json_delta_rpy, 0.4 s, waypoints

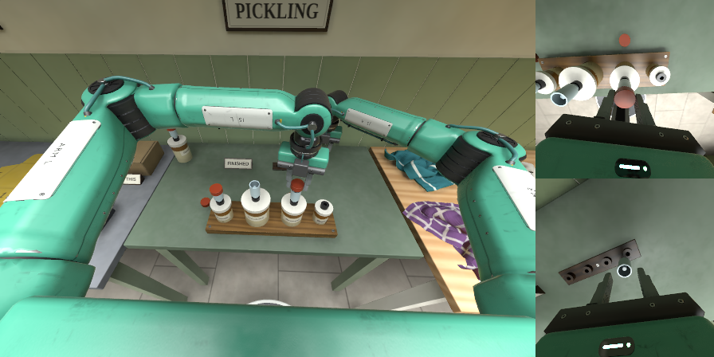R 722 -196 104, 1 0 -100, -23 -97 0, 46. L 455 -69 210, 0 0 -100, -23 -97 0, 36. Base. Camera 135 1 588, 67 2 -75, 3 -100 0

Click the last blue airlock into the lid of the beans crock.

{"right": {"position": {"x": 0.2, "y": 1.1, "z": -6.8}}, "left": {"position": {"x": 0.2, "y": 1.0, "z": -2.3}, "rotation": {"roll": -0.1, "pitch": 0.0, "yaw": 0.0}, "grip": 0.27}}
